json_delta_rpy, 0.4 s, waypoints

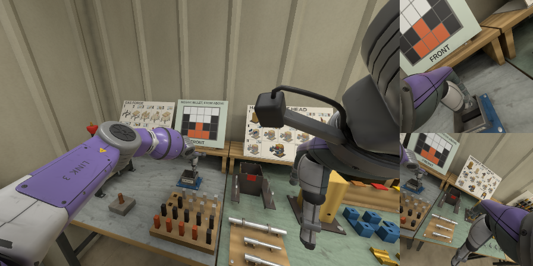R 409 -18 1103, 0 0 -100, 100 0 0, 96, tips 15 -12 123, 21 106 124, 4 106 125, -13 107 122. L 720 376 842, 4 2 -100, -95 -32 -4, 2, tips 15 -35 124, 16 -58 125, 6 -45 63, -10 -43 56. Base. Camera 188 45 1280, 82 46 -34, 49 -87 0

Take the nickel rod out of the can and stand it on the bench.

{"right": {"position": {"x": -0.3, "y": 0.0, "z": 0.3}}, "left": {"position": {"x": -13.5, "y": -5.7, "z": 0.1}, "rotation": {"roll": -0.1, "pitch": 0.0, "yaw": 0.0}, "grip": 0.00, "thumb": {"thumb_x": 3.4, "thumb_y": -26.8, "thumb_z": -11.1}, "index": {"index_x": 5.0, "index_y": 26.4, "index_z": -12.2}, "middle": {"middle_x": 0.0, "middle_y": -0.2, "middle_z": -0.1}, "ring": {"ring_x": 0.0, "ring_y": 0.7, "ring_z": 0.6}}}
